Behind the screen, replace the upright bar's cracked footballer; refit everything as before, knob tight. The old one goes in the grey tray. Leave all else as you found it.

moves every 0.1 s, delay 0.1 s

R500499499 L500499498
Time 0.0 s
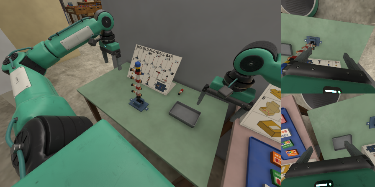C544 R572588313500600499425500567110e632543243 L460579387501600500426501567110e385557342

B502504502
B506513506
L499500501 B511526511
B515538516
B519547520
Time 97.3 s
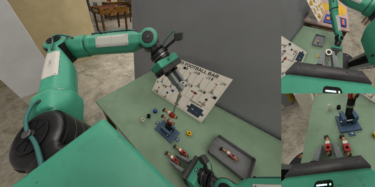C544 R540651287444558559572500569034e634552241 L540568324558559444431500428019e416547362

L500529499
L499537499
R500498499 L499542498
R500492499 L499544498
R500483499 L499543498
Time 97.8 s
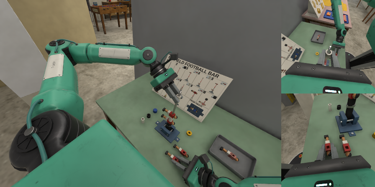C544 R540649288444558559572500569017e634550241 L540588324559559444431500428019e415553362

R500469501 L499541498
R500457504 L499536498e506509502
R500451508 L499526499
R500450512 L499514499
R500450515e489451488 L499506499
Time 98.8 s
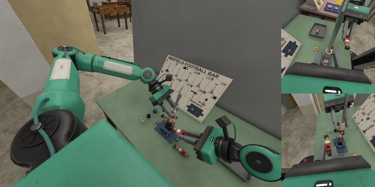C544 R541601301444558559572500569017e623504227 L539606325559559444431500428038e415558363

R501451515 L479495517
R500451515 L469497523
R500451515 L464507522
R501452515 L463518518
R501460516 L464527513
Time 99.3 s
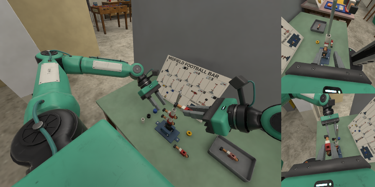C544 R541575310445559559573500569017e619493215 L523608336559558444431500427038e399561354

R501470516e503503498 L464532510
R501483516e504507506 L465534509
R501493514e502506510 L467535508
R500498508e501504508 L473538506
Re501502504 L480540504
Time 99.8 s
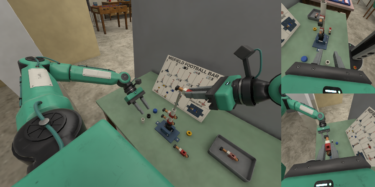C544 R541567318445559559573500569017e620494216 L505628341559558444431500427038e389563346

L489532501
L496520500
L499509499
R500499499
L500499499
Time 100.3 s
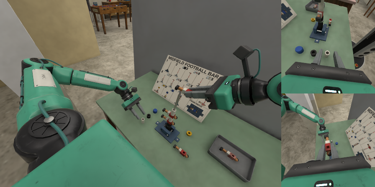C544 R542567318445559559573500569017e620494216 L502638342559558444431500427038e390564347

hold
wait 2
R497499506 L502505497
R494499514 L504512495
R492500519 L505518494
R492500517 L506521494
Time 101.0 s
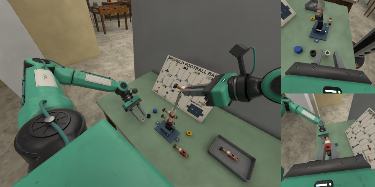C544 R540567321445559559573500569017e618494220 L503641341559558444431500427038e392565348

R494501511 L505517495
R498501505 L503510495501501501500
R499503500 L501504496
R500505499 L500502498500500500478
R500506499 L500500499
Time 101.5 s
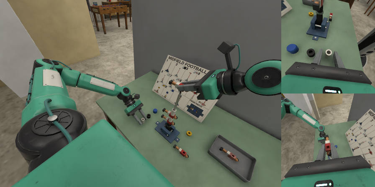C544 R538569327445559559573500569017e616495226 L505649339558559444431500428037e396567351

R500506499
hold
L500499499
R500499498 L500499499500500500496
hold
R500500498 L500498499
